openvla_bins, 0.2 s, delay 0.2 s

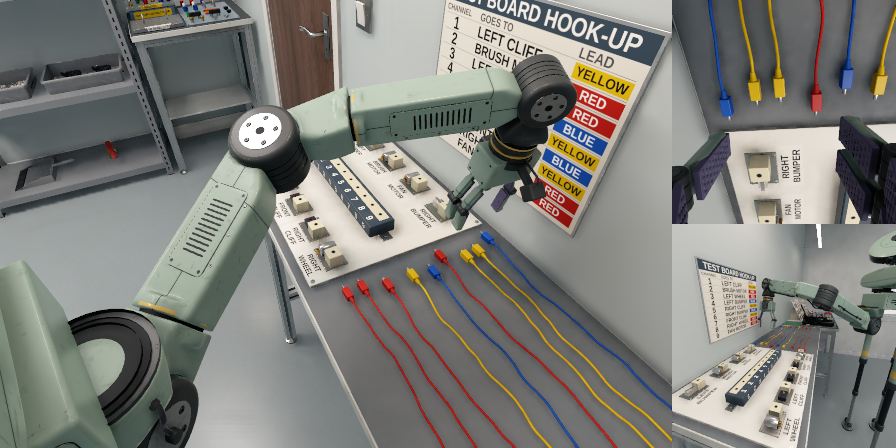R 251 -25 713, -5 59 80, -94 26 -25, 79. Base. Camera 593, -4 -75 -66

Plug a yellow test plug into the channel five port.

138 137 138 129 129 127 53 128 128 128
